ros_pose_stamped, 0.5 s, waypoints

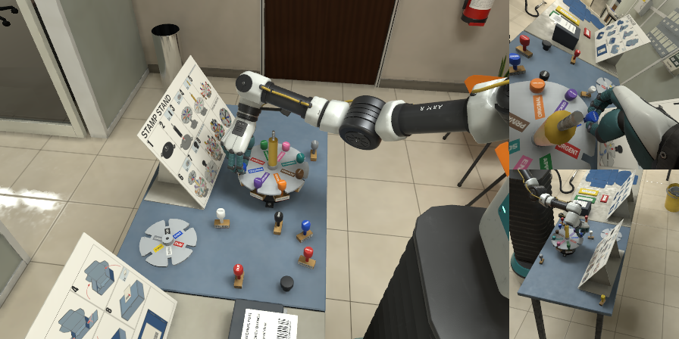R 527 -402 126, 1 2 -100, 36 93 2, 14, tips 15 34 123, 24 63 125, 6 63 124, -10 43 56, -22 42 51. Base. Camera 371 357 888, 11 -70 -71, -99 -14 -1
pose: {position: {x: 0.5268, y: -0.4019, z: 0.1256}, orientation: {x: 0.182, y: 0.983, z: 0.011, w: 0.002}}
gripper: {position: 0.0142}
thumb: {thumb_x: 0.0153, thumb_y: 0.0337, thumb_z: 0.1231}
index: {index_x: 0.0241, index_y: 0.0633, index_z: 0.1247}
middle: {middle_x: 0.0056, middle_y: 0.0626, middle_z: 0.1243}
ring: {ring_x: -0.0103, ring_y: 0.0429, ring_z: 0.0561}
little: {little_x: -0.0220, little_y: 0.0419, little_z: 0.0508}
base: {forward: 0.0000, left: 0.0000, turn_left: 0.000}

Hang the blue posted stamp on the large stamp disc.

pose: {position: {x: 0.5222, y: -0.4037, z: 0.1150}, orientation: {x: 0.180, y: 0.984, z: 0.014, w: 0.002}}
gripper: {position: 0.0000}
thumb: {thumb_x: 0.0162, thumb_y: 0.0557, thumb_z: 0.1151}
index: {index_x: 0.0221, index_y: 0.0503, index_z: 0.1207}
middle: {middle_x: 0.0056, middle_y: 0.0506, middle_z: 0.1193}
ring: {ring_x: -0.0106, ring_y: 0.0424, ring_z: 0.0559}
little: {little_x: -0.0216, little_y: 0.0419, little_z: 0.0507}
